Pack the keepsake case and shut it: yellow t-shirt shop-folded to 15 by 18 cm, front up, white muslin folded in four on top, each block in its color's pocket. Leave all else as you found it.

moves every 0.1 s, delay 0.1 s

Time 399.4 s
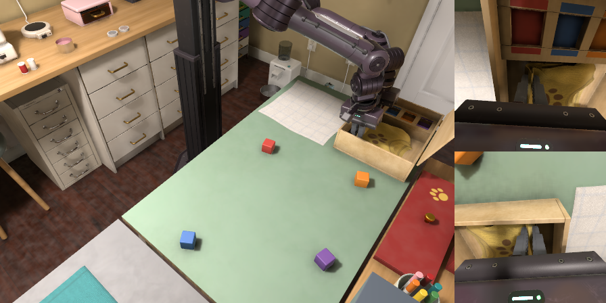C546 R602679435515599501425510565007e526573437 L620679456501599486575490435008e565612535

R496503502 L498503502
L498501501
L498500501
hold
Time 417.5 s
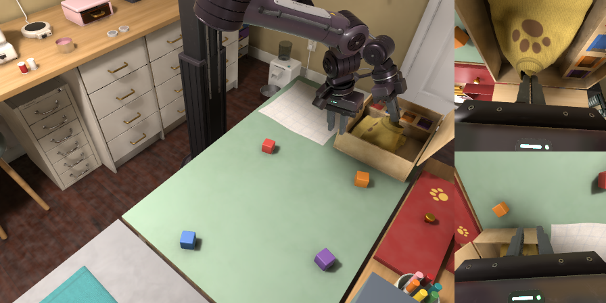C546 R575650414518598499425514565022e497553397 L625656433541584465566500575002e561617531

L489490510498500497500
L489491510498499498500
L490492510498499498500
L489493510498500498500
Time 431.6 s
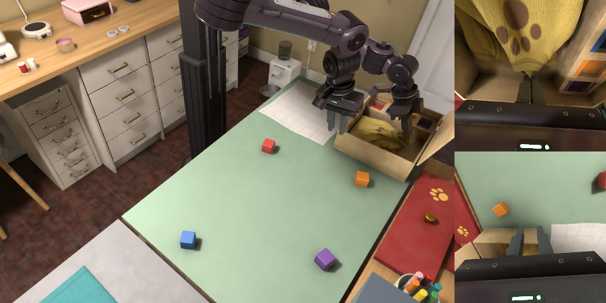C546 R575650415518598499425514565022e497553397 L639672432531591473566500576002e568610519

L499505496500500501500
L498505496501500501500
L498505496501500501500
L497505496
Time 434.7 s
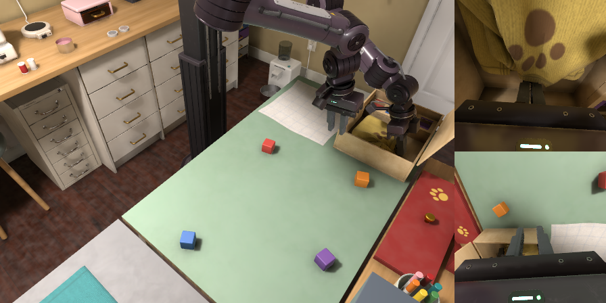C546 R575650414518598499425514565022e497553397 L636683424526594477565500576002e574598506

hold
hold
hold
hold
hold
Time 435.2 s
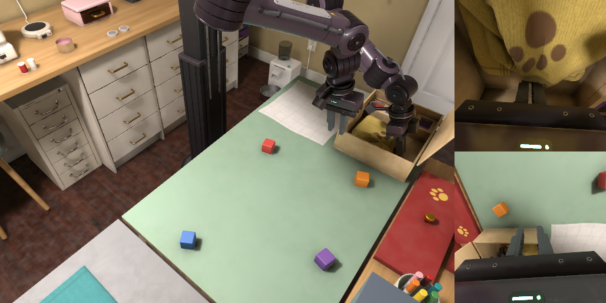C546 R575650414518598499425514565022e497553397 L635683424526594477565500576012e574598506

hold
L499499503500500500510
hold
L499498503500500500510
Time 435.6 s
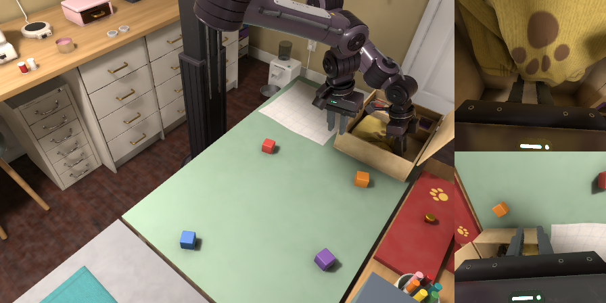C546 R575650414518598499425514565022e497553397 L635683424526594478566500576024e574597506

hold
L499498503500500500510
hold
L499498503500500500510
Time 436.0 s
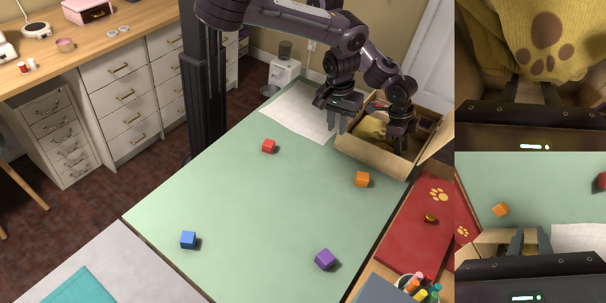C546 R575650414518598499425514565022e497553397 L635683424526594478566500576044e574598506

hold
L499498502500500500508
hold
L499498503500500500506
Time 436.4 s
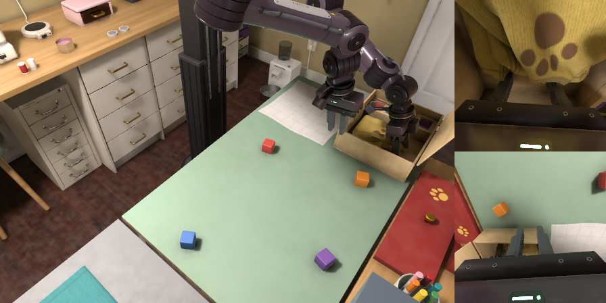C546 R575650414518598499425514565022e497553397 L635683424526594478565499576062e574597506

L499498503
hold
hold
hold
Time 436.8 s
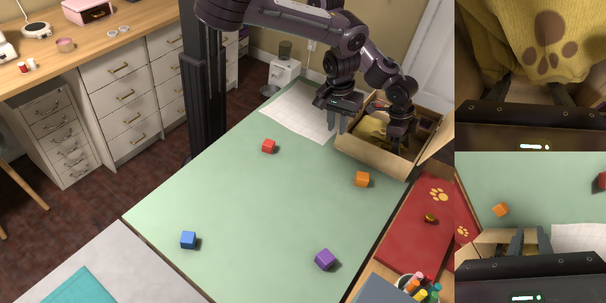C546 R575650414518598499425514565022e497553397 L636683424526594478565499576068e574597506

L499497503
L500496502
L501493502500500501500
L501491501501500502500
L501489501
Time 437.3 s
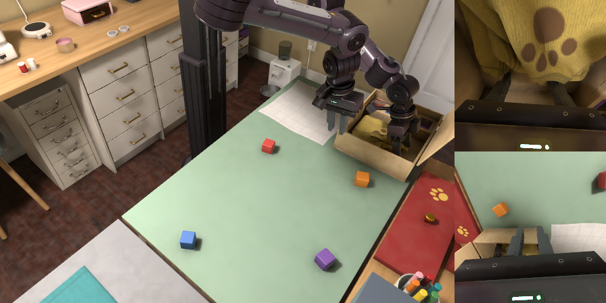C546 R575650414518598499425514565022e497553397 L636682424526594478565500576068e574596506

L501488501501500501500
L500488502501500502500
L500486501501500502500
L500486502502500502500
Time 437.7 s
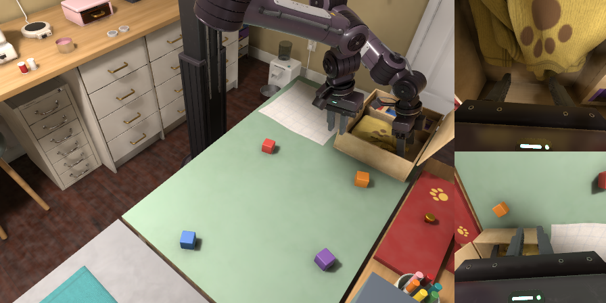C546 R575650414518598499425514565022e497553397 L637678423523595480565500576068e576595505

L500486502502500502500
L498487503
L497486504501500502500
L496485506502500502500
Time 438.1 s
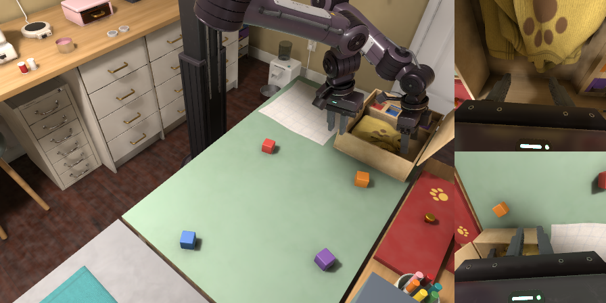C546 R575650414518598499425514565022e497553397 L637673422521596482566500576068e576594504

L496482506502500502500
L494483507502500503500
L493483508502500503500
L493482508503500503500
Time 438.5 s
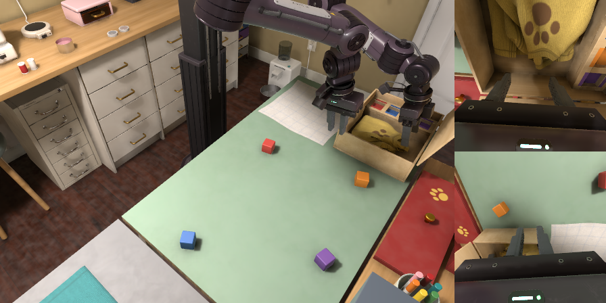C546 R575650414518598499425514565022e496553397 L635666424517597485566500575068e575596506

L494482507
L494483507502500502500
L494485508502499503500
L495486506502499502500
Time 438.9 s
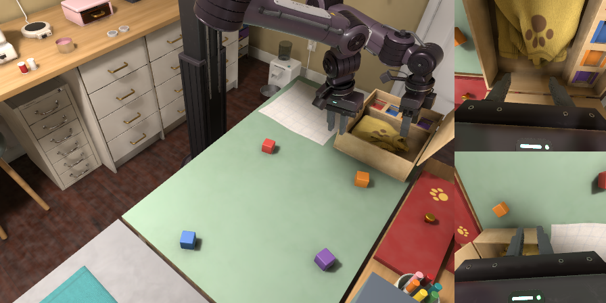C546 R575650414518598499425514565022e496553397 L633659426514598489566500575068e574599508

L495489505502500502500
L496492505
L498494504
hold
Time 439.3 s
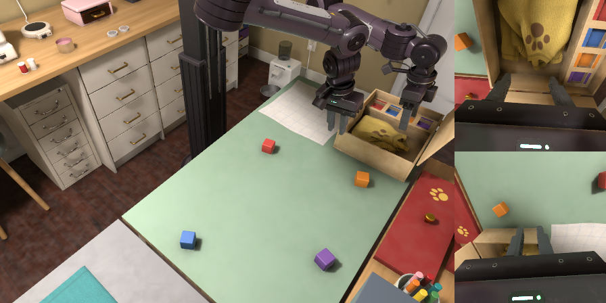C546 R575650414518598499425514565022e497553397 L631654428511599491565500576068e574599508

hold
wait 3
L500499501
hold
hold
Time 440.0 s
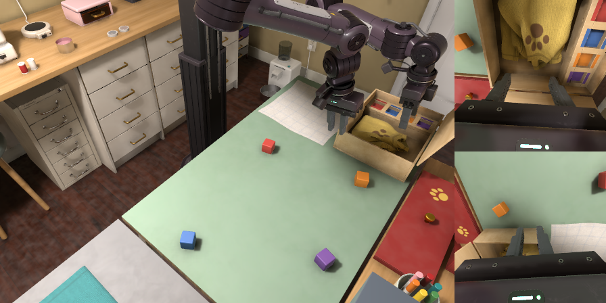C546 R575650414518598499425514565022e497553397 L631654428511599491565500576068e574599508

L499500502
hold
L499500502500500500496
L497501501500502500500
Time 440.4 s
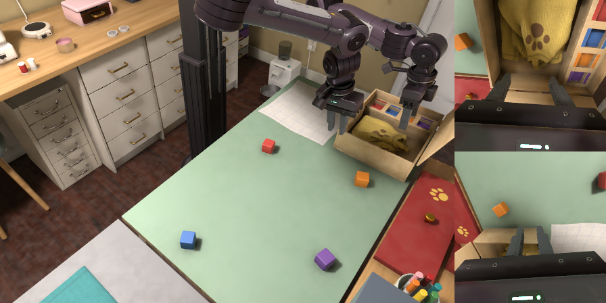C546 R575650414518598499425514565022e497553397 L631654428511599491565500576068e574599508

L495503501500504500493
L492506501500505500500
L490507501499506500496
L489508500499508499500
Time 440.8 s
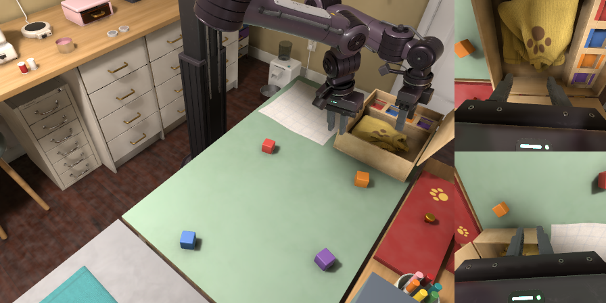C546 R575650414518598499425514565022e497553397 L628656428510599491570500572057e573600508

L488510500499509499496
L487511500500509500500
L487511500500509500497
L488510500499509500500e499503504
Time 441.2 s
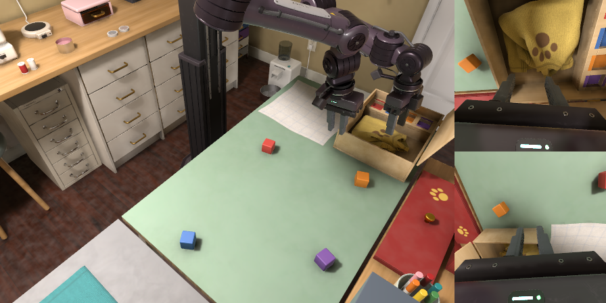C546 R575650414518598499425514565022e497553397 L623661427509599489579500562050e570603510

L488510501499508500496e500504505
L490509502500507500500e500502503
L491507501500506500496
L493505500499504500500
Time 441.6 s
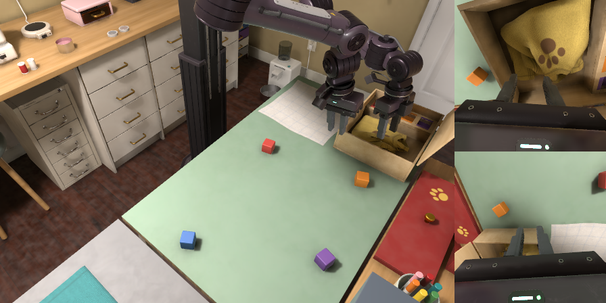C546 R575650415518598499425514565022e497553397 L618665426508599487586499552042e569605513

L495503500499503500500
hold
hold
hold
L500502502500500500496
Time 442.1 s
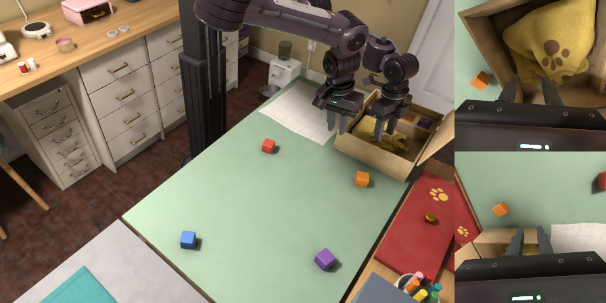C546 R575650414518598499425514565022e497553397 L617667426508599486587500549042e568606513

L499505502500500500492
L499508502
L499510502
L499511501
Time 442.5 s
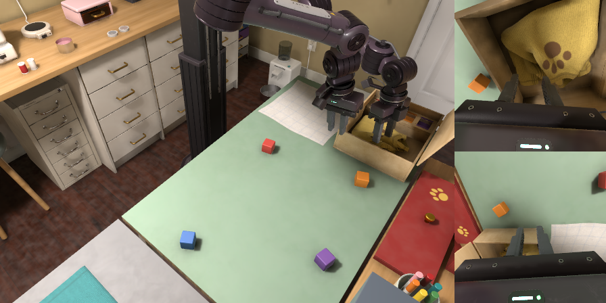C546 R575650414518598499425514565022e497553397 L617670426508599487587500549041e568606513

L499511501
L499510502
L500510502
L500510502
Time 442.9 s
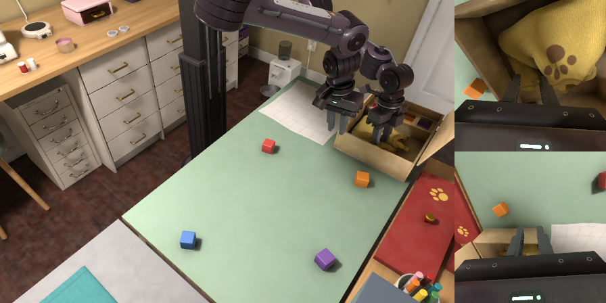C546 R575650414518598499425514565022e497553397 L616675426508599487587500549034e568605512

L499510502
L499509502
L500508502
L500505502
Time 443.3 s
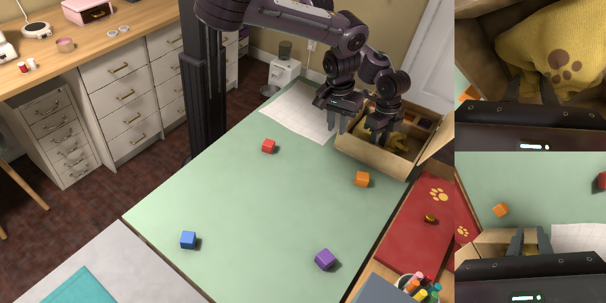C546 R575650414518598499425514565022e497553397 L616680426508599487587500549034e569604511

L500503502
L501502503
L501500503500500500494
L502499504
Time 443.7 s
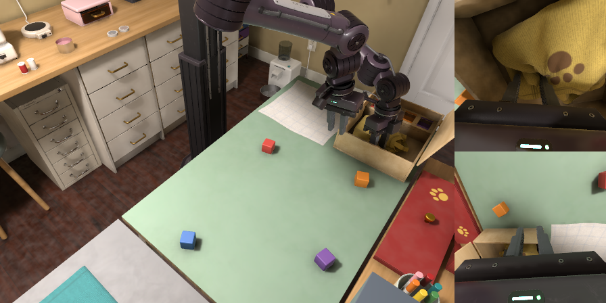C546 R575650414518598499425514565022e497553397 L617682426508599487587500549034e569604511

L502499504500500500490
L502499504500500500490
L502499503500500500480
L502499503
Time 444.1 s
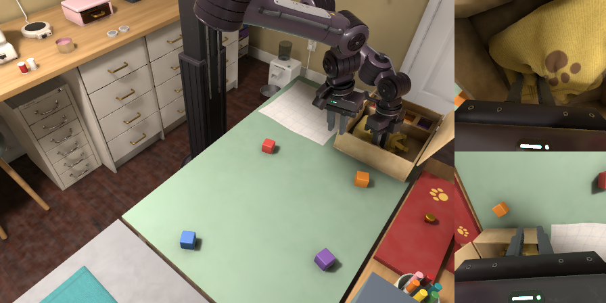C546 R575650414518598499425514565022e497553397 L618681427508599487587500549024e570604511

L501499503
hold
hold
L500499502499500500493
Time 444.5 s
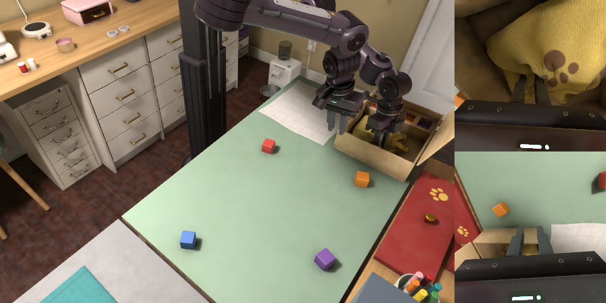C546 R575650414518598499425514565022e497553397 L618682427508599487587500549014e570604511

hold
L500499502500500500500
hold
hold
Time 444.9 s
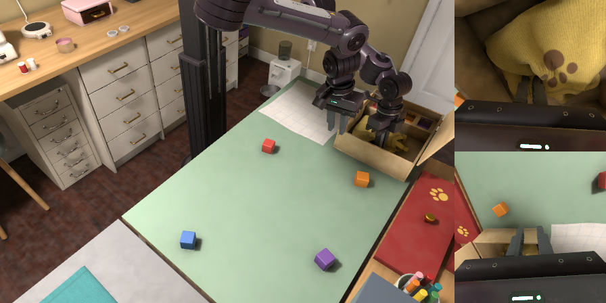C546 R575650415518598499425514565022e497553397 L619682427508599487587500549007e570604511

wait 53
L499497502
L499493502
L498489502
L498486501
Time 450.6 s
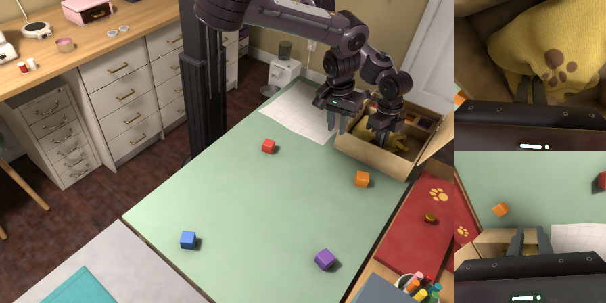C546 R575650414518598499425514565022e497553397 L619680427508599487587500549007e570604512

L498483501
L498482501
L498483501
L498484501
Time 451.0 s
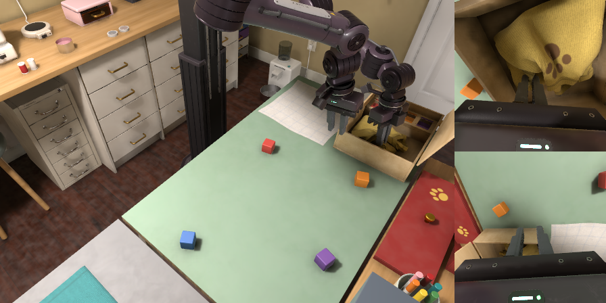C546 R575650414518598499425514565022e497553397 L618674427508599486587500549007e569606513

L499486501
L499490501
L499494501
hold
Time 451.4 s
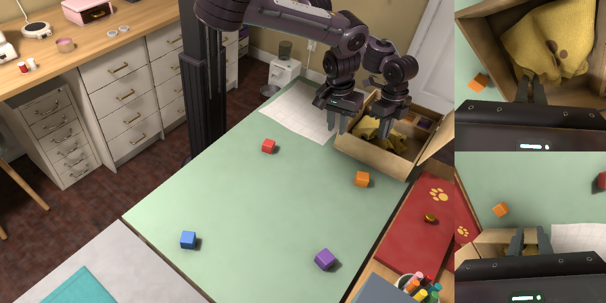C546 R575650414518598499425514565022e497553397 L617668427508599487587500549007e568606514

hold
hold
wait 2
Le507496499
hold
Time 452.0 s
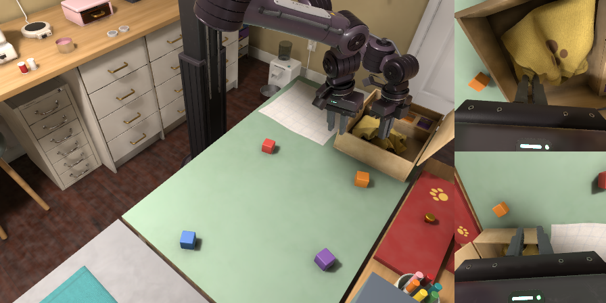C546 R575650414518598499425514565022e497553397 L617668426508599487587500549007e568606513

Le510495500
L500496502
L500489503499499500500
L499481503498498499500
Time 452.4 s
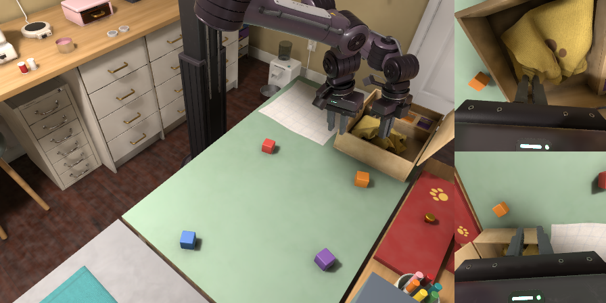C546 R575650414518598499425514565022e497553397 L617667427508599486587500549007e571606515

L499474504497498498500
L500468503497498498500
L500465504496497498500
L500461504495496498500
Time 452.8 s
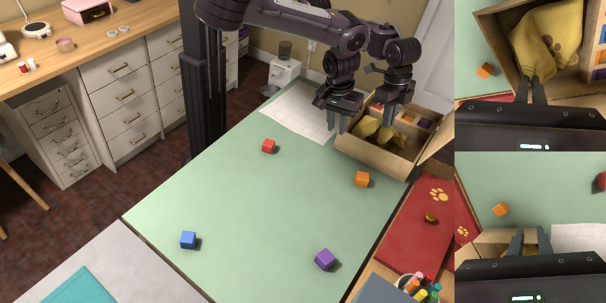C546 R575650415518598499425514565022e497553397 L617655427511598482586500552007e569608517

L500459504496496497500
L500457504496497497500
L500457504495497497500
L499458504495496496500
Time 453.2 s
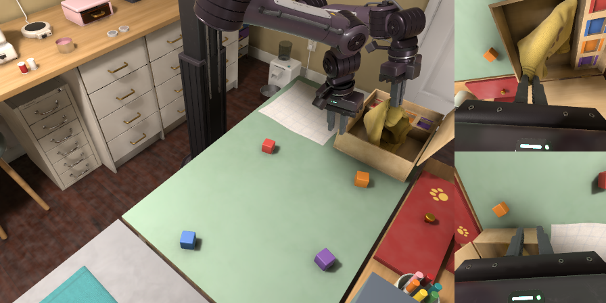C546 R575650414518598499425514565022e497553397 L617637429516596476583500556007e567610519

L499460504495496496500
L499463504495497496500
L498465504495497496500
L498465504494497495500
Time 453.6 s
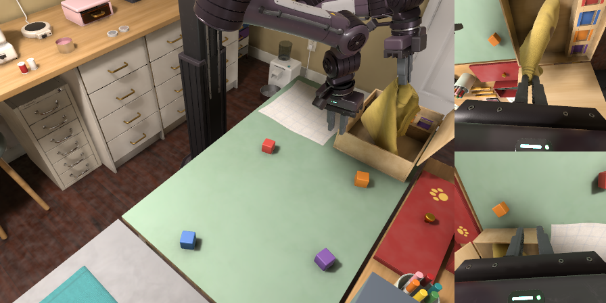C546 R575650414518598499425514565022e497553397 L617620430524592470579500561007e568610519

L497463504494496494500
L496462505493496494500e506497498
L497461506493496493500
L496460506492496493500
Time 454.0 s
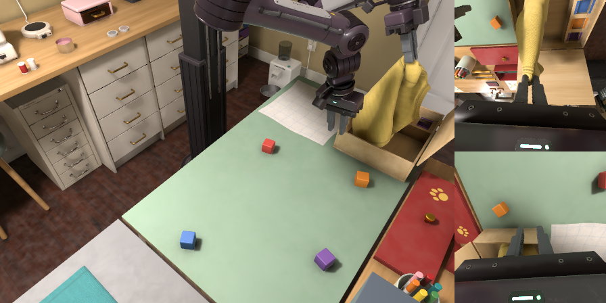C546 R575650415518598499425514565022e497553397 L616604431533586462576499565007e570610520

L496460506492496493500
L496462506492497492500
L496462506492497492500
L496463506492496493500
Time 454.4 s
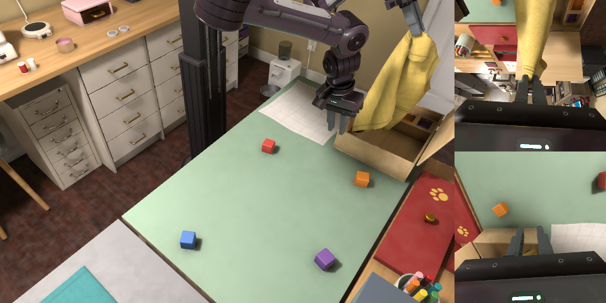C546 R575650414518598499425514565022e497553397 L614587433545577455572499569007e575608521

L495465506492496493500
L495469506493497493500
L496471506494497494500
L497474505495497494500
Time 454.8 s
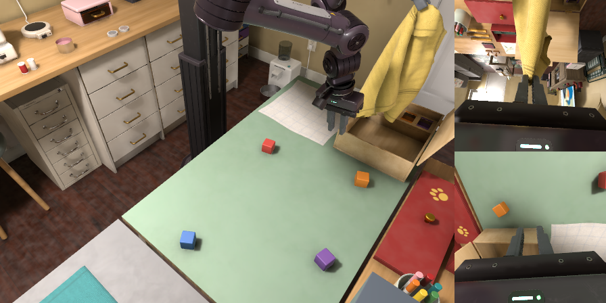C546 R575650414518598499425514565022e497553397 L612572435555566449568499573007e582605522

L497479504495498495500
L497483504496499496500
L498488504497499497500
L499492503
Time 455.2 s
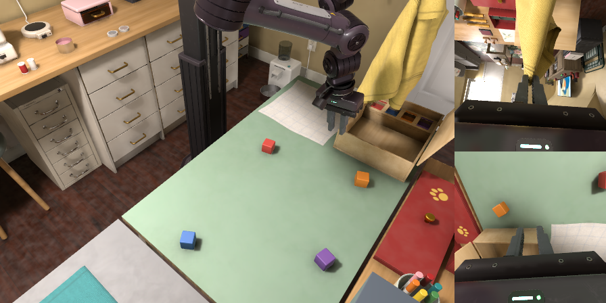C546 R575650414518598499425514565022e497553397 L611564437561558447566500575007e587601522

hold
hold
hold
hold
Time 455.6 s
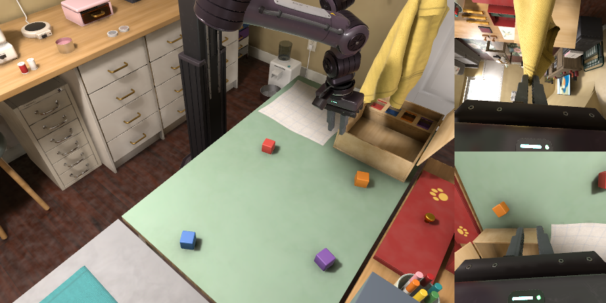C546 R575650414518598499425514565022e497553397 L611563437562558447565500576007e588600522

hold
hold
hold
hold
hold
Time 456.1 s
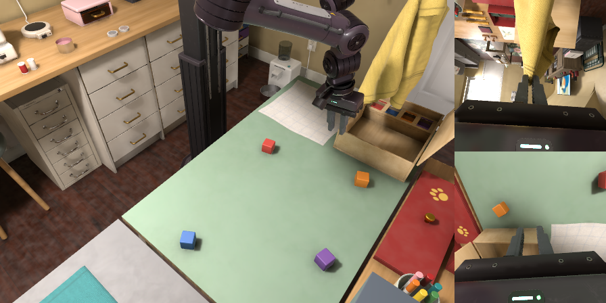C546 R575650415518598499425514565022e497553397 L611563437562558447565500576007e588600522

hold
hold
hold
hold
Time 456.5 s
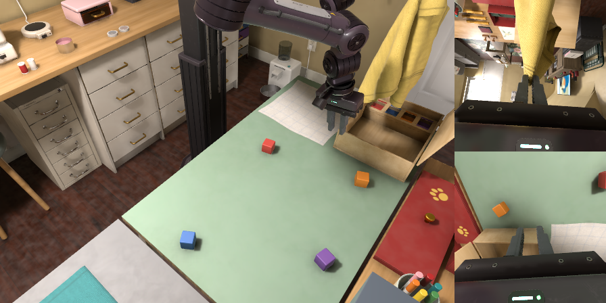C546 R575650415518598499425514565022e497553397 L611563437562558447565500576007e588600522

hold
hold
hold
hold
hold
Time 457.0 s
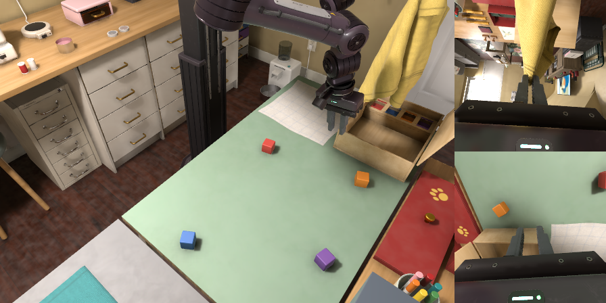C546 R575650415518598499425514565022e497553397 L611563437562558447565500576007e588600522

hold
hold
hold
hold
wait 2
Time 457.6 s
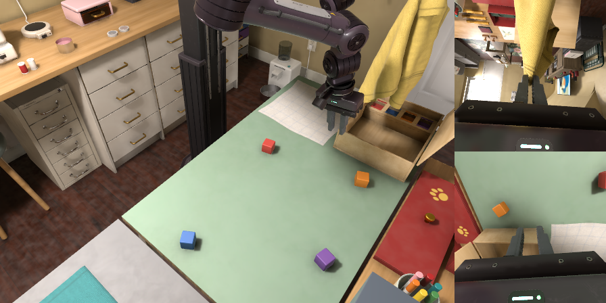C546 R575650415518598499425514565022e497553397 L611563437562558447565500576007e588600522

hold
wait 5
B498497499
B494490497
B489482494
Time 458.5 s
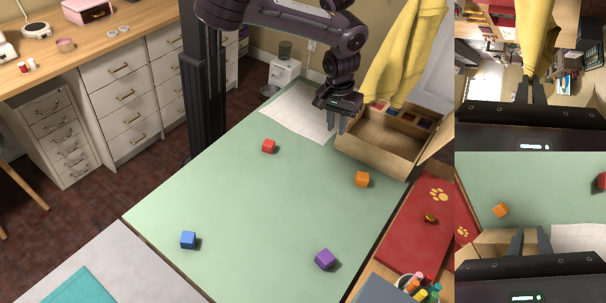C546 R574650414517598499425514565022e496553397 L611563436562558446566500576007e588600522

B483474492
B478466489
B474459487
B471454486
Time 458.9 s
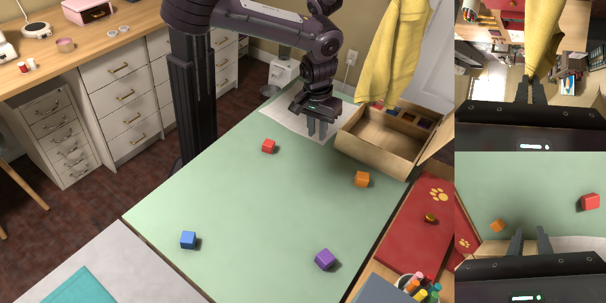C546 R557650408517598498427514567022e481553393 L594563429560558445568500574007e576600516

B468450485
B466447483
B464445482
B463443482
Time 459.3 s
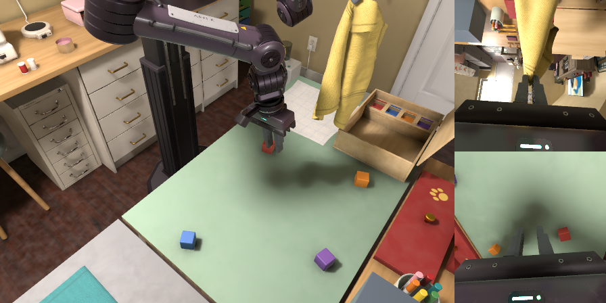C546 R525650397517598498431514571022e450553386 L563563416557558442571500570007e550600505

B463443482
B464445483
B466447483
B469451484
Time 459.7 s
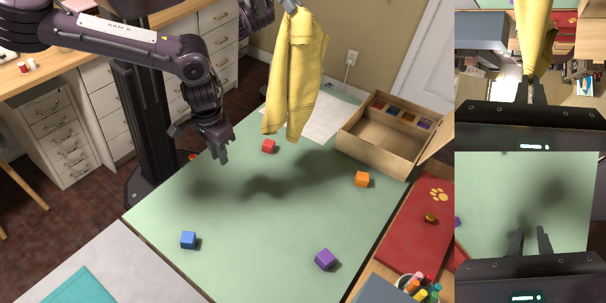C546 R490650387518598497435514574022e414553380 L528562404554558439575500566007e521600493

B472456486
B475461488
B479467490
B484475492
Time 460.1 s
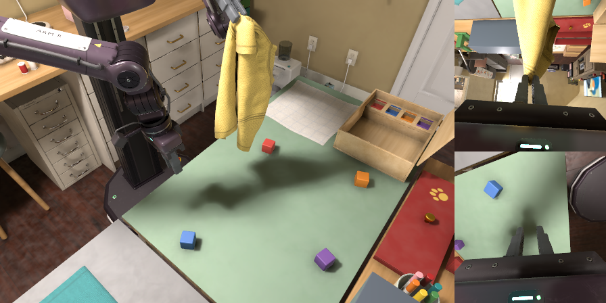C546 R463650380517598496438514577022e386553377 L502563396552558437577500563007e497600485

B489483495
B494491497
hold
hold
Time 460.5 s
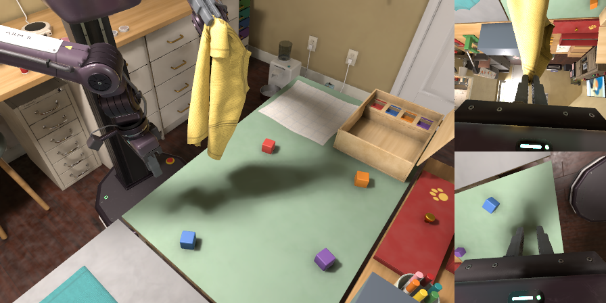C546 R453650378517598496439514578022e374553376 L493562393551558436578500562007e487601482

hold
hold
hold
hold
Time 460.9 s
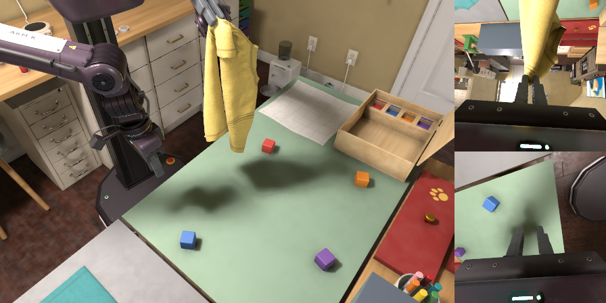C546 R454650379517598496439514578022e374553376 L494563394551558436578500562007e487600482

hold
hold
hold
hold
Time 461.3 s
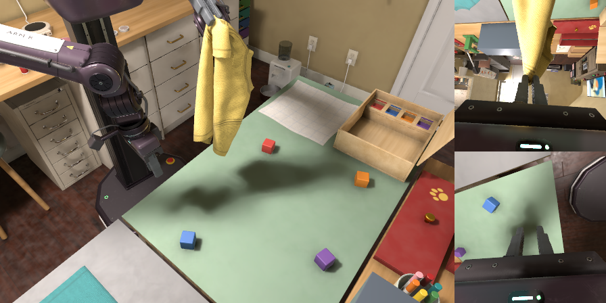C546 R454650378517598496439514578022e374553376 L494563393551558436578500562007e487600482

L499499502
hold
R499499501
hold
